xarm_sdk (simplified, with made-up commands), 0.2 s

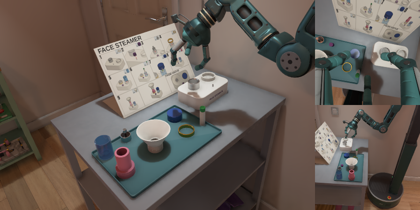R 499 171 235, 38 12 -92, 2 -99 -12, 78, tips 0 -53 153, 38 22 153, -38 22 153. Base. Camera -226 585 601, 78 -30 -55, -41 -91 -9
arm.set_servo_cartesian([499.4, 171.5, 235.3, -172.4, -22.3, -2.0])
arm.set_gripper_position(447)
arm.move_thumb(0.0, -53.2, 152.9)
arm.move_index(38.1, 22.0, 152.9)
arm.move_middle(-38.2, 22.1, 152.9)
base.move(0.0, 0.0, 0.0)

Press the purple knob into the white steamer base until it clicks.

arm.set_servo_cartesian([494.2, 217.0, 253.0, -174.0, -21.1, 7.6])
arm.set_gripper_position(367)
arm.move_thumb(0.0, -43.2, 152.9)
arm.move_index(33.1, 19.0, 152.9)
arm.move_middle(-33.2, 19.1, 152.9)
